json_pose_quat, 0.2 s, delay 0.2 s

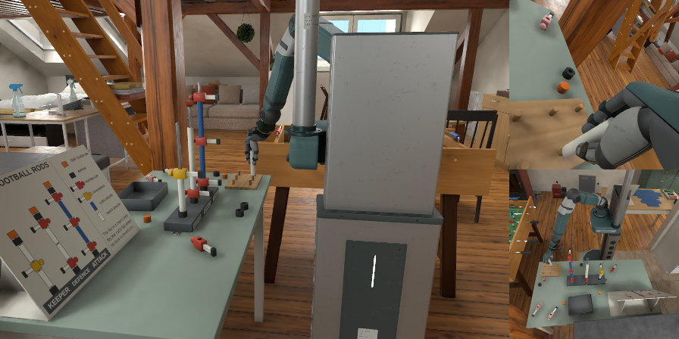R 531 391 97, 0 0 -100, 79 62 0, 11, tips 15 31 124, 22 58 125, 4 57 125. Base. Camera -954 154 504, 95 15 -28, 15 -99 0
{"arm": {"position": [0.531, 0.391, 0.097], "rotation": [0.001, 0.437, 0.900, 0.002], "gripper": 0.011, "thumb": [0.015, 0.031, 0.124], "index": [0.022, 0.058, 0.125], "middle": [0.004, 0.057, 0.125]}, "base": [0.000, 0.000, 0.000]}

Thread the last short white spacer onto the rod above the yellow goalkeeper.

{"arm": {"position": [0.490, 0.395, 0.159], "rotation": [0.001, 0.414, 0.910, 0.002], "gripper": 0.000, "thumb": [0.015, 0.042, 0.121], "index": [0.021, 0.051, 0.123], "middle": [0.004, 0.053, 0.123]}, "base": [0.000, 0.000, -0.001]}
